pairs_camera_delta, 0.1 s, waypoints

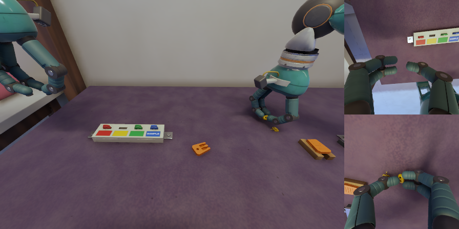R 268 11 376, 0 81 58, -28 -56 78, 4, tips 0 -12 130, 12 9 129, -12 9 130. L -239 -39 244, 0 81 58, 98 10 -15, 16, tips 0 17 130, 12 -16 130, -12 -16 130. Base. Head 0 36. Camera 243, 0 -81 -59

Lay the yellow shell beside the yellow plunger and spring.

R: position x=-4 y=-1 z=+2 rotation rx=+0.0 ry=-7.7 rz=-5.6 grip=-4 thumb thumb_x=+0 thumb_y=+2 thumb_z=-1 index index_x=+0 index_y=-1 index_z=+0 middle middle_x=+0 middle_y=-3 middle_z=-2 | L: position x=+1 y=+0 z=+0 grip=+1 thumb thumb_x=+0 thumb_y=-1 thumb_z=+0 index index_x=+0 index_y=+0 index_z=+0 middle middle_x=+0 middle_y=+1 middle_z=+0 | base forward=+0 left=+0 turn_left=+0.0 | head pan=-0.1 tilt=-0.1
